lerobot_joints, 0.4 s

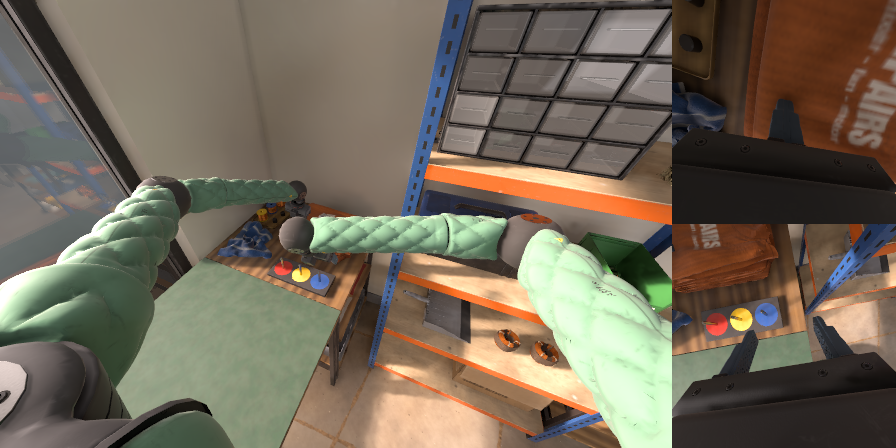R joints 78 3 -97 107 -132 99 106, 623 243 269, 50 -9 -86, -6 -100 7, 76. L joints 76 45 -102 65 -102 61 22, 948 505 97, 15 13 -98, -6 -99 -14, 0. Torso joints 866. Base. Head 19 39. Camera 149 35 836, 73 25 -64, 33 -95 0
{"right_j1.pos": 78.1, "right_j2.pos": 3.0, "right_j3.pos": -97.3, "right_j4.pos": 106.7, "right_j5.pos": -131.9, "right_j6.pos": 98.7, "right_j7.pos": 106.5, "right_grip.pos": 69, "left_j1.pos": 76.1, "left_j2.pos": 45.2, "left_j3.pos": -101.5, "left_j4.pos": 65.0, "left_j5.pos": -102.2, "left_j6.pos": 61.1, "left_j7.pos": 22.0, "left_grip.pos": 0, "t1.pos": 866.3, "forward.pos": 0.0, "left.pos": 0.0, "turn_left.pos": 0.0, "pan.pos": 19.0, "tilt.pos": 39.0}

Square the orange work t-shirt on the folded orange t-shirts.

{"right_j1.pos": 78.1, "right_j2.pos": 3.0, "right_j3.pos": -97.3, "right_j4.pos": 106.6, "right_j5.pos": -131.9, "right_j6.pos": 98.7, "right_j7.pos": 106.4, "right_grip.pos": 69, "left_j1.pos": 75.4, "left_j2.pos": 44.8, "left_j3.pos": -101.5, "left_j4.pos": 64.3, "left_j5.pos": -102.4, "left_j6.pos": 60.4, "left_j7.pos": 21.9, "left_grip.pos": 0, "t1.pos": 866.3, "forward.pos": 0.0, "left.pos": -0.1, "turn_left.pos": 0.0, "pan.pos": 19.0, "tilt.pos": 39.0}
